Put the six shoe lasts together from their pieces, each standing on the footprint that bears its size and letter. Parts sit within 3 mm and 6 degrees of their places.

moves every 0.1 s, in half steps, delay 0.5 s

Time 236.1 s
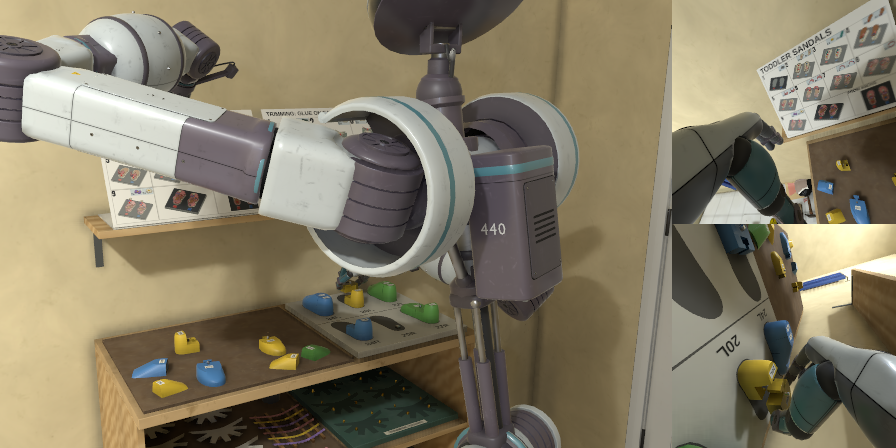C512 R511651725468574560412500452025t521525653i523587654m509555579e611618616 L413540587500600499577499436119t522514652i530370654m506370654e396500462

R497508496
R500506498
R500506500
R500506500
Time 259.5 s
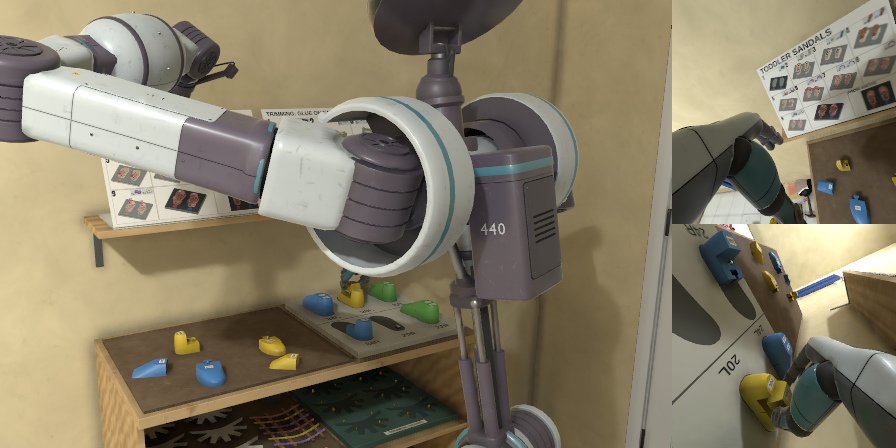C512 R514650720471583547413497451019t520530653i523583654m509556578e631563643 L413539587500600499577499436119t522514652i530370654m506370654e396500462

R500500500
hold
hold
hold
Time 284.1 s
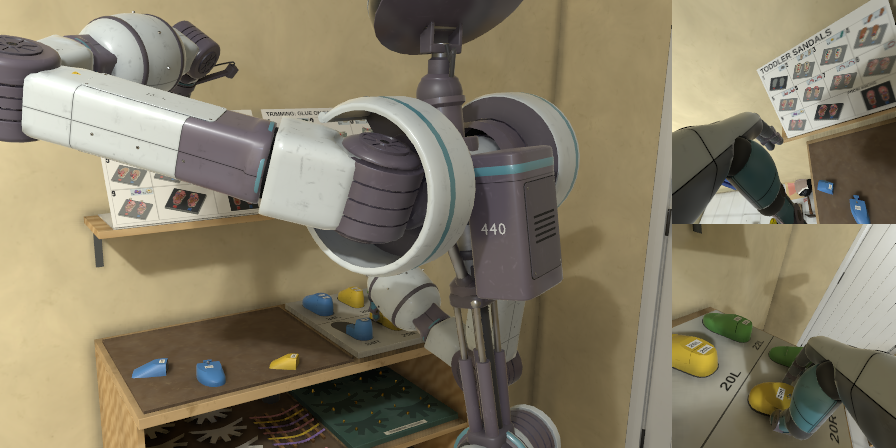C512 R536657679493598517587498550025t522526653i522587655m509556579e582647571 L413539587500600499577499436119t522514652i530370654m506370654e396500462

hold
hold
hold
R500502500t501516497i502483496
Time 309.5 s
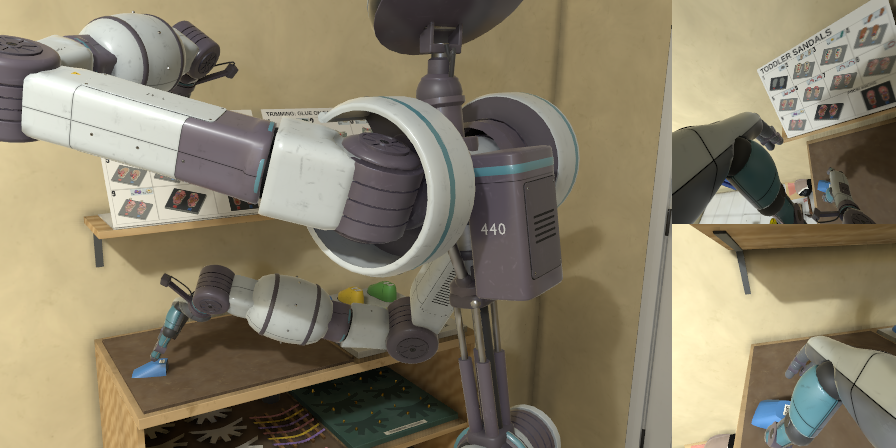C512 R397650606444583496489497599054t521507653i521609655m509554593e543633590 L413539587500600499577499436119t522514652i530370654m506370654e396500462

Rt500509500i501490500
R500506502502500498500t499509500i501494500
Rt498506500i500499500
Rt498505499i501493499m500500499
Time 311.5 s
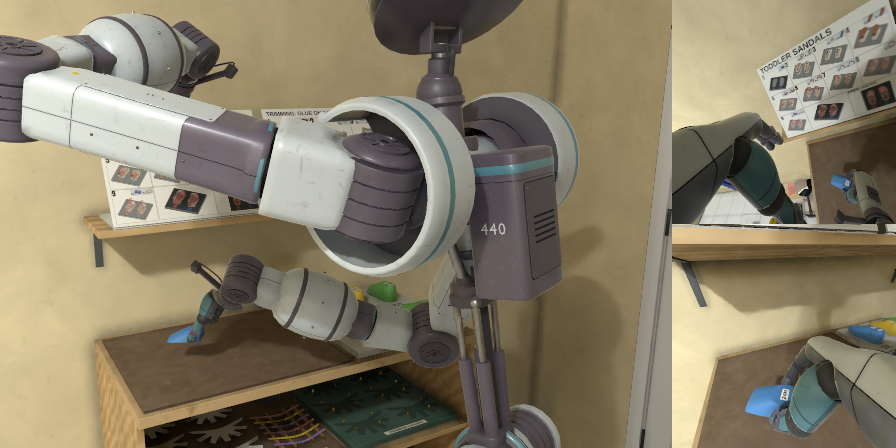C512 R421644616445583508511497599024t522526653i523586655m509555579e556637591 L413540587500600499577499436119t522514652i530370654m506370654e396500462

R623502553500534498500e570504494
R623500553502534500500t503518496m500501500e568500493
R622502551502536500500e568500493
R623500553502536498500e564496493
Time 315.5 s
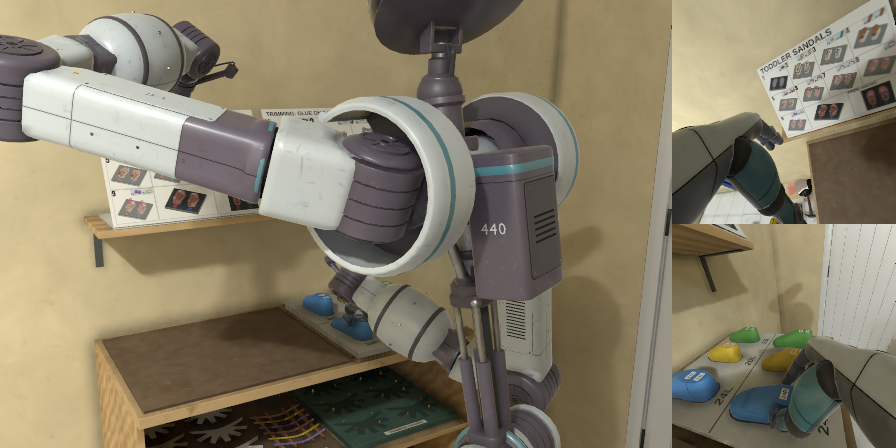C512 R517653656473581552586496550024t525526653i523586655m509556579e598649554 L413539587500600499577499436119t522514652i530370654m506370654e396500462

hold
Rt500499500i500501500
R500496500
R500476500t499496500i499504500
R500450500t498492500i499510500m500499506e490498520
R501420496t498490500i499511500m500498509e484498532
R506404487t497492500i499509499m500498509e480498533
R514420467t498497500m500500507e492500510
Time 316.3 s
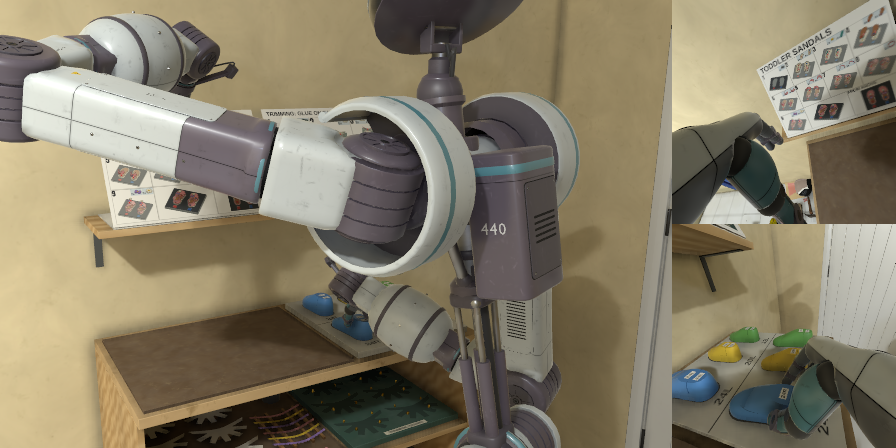C512 R517654656473581552586496550028t525524653i523588655m509556579e598649554 L413540587500600499577499436119t522514652i530370654m506370654e396500462

R520450449t499500500m500501505e509500486
R523480442e523502471
R521494451
R513502473
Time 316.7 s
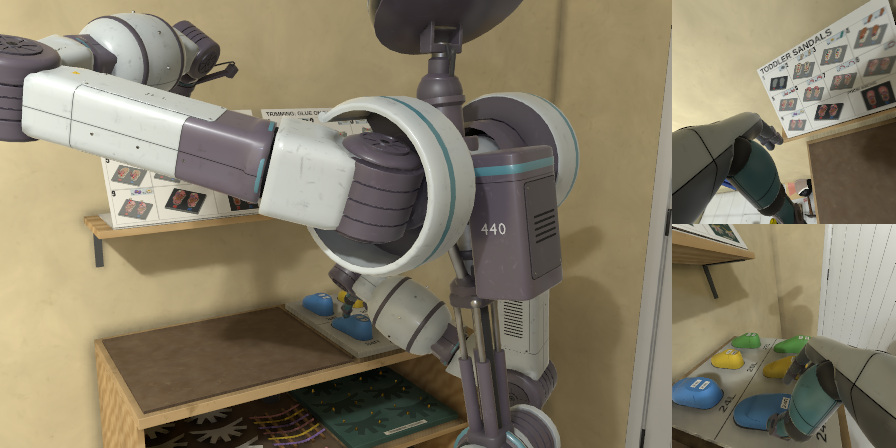C512 R517644656473581552586497550039t524517653i522597655m509554584e596649557 L413539587500600499577499436119t522514652i530370654m506370654e396499462

R504502491
hold
hold
hold
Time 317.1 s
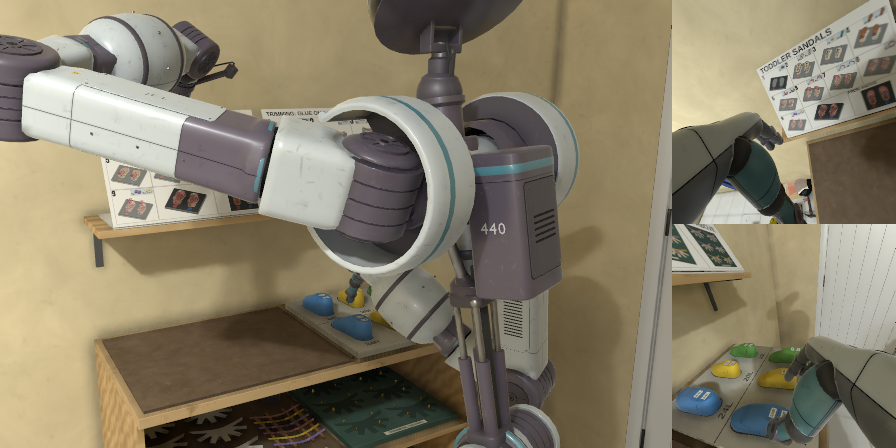C512 R521632647473581552586497550044t522514653i521601654m509555592e597649556 L413540587500600499577499436119t522514652i530370654m506370654e396500462

hold
R500500500
hold
hold
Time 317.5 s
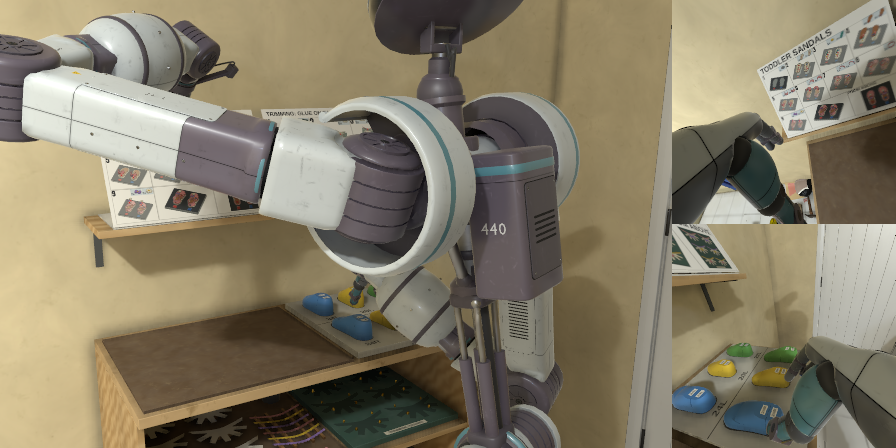C512 R523632643473581552586497550044t522514653i521602654m509555592e599649553 L413539587500600499577499436119t522514652i530370654m506370654e396500462

hold
hold
hold
hold
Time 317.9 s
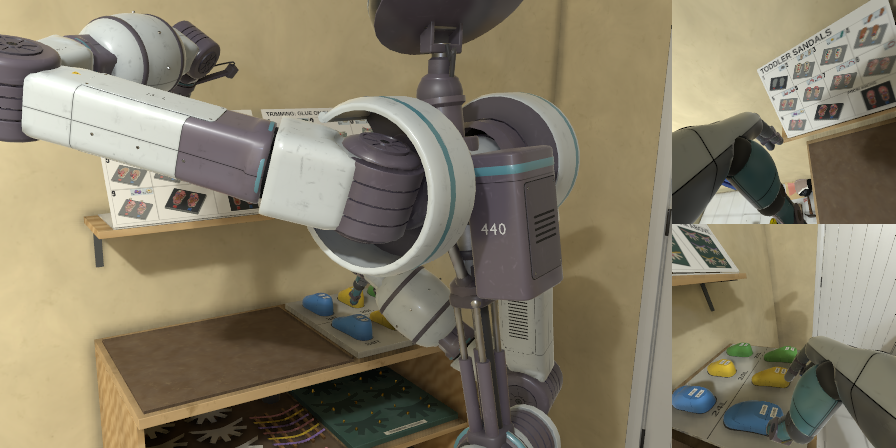C512 R523632643473581552586497550044t522514653i521602654m509555592e599649553 L413539587500600499577499436119t522514652i530370654m506370654e396500462

hold
hold
hold
hold
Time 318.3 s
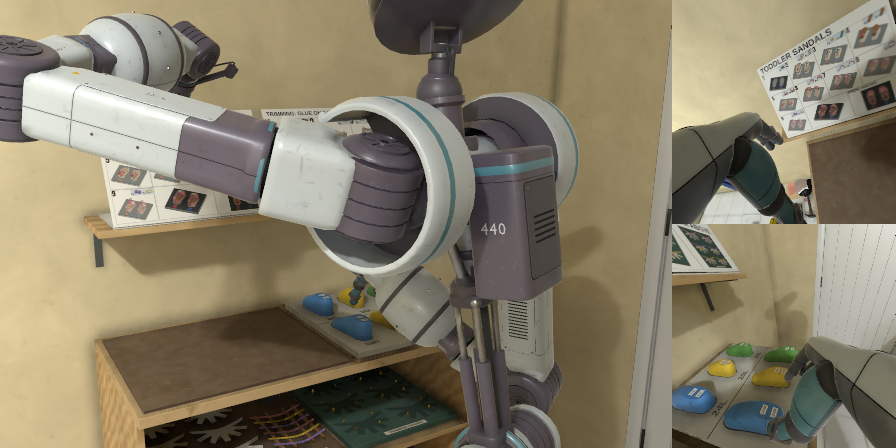C512 R522632643473581551586497550044t522514653i521602654m509555592e599649553 L413539587500600499577499436119t522514652i530370654m506370654e396500462

hold
hold
hold
hold
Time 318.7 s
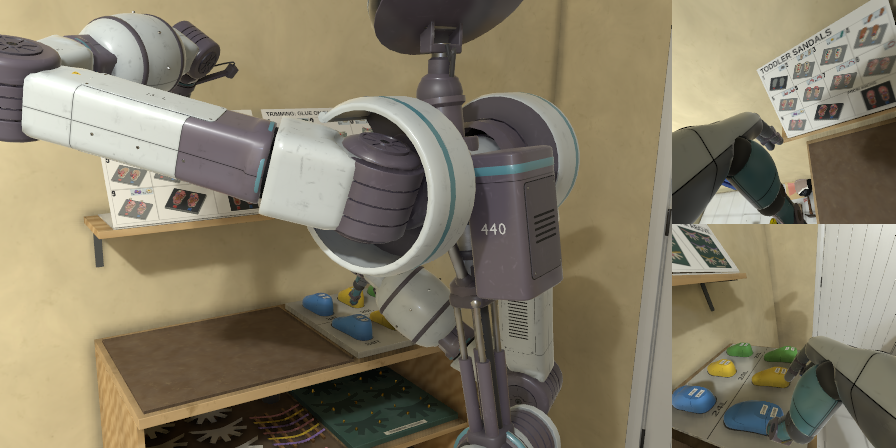C512 R523632643473581552586497550044t522514653i521602654m509555592e599649553 L413539587500600499577499436119t522514652i530370654m506370654e396500462

done
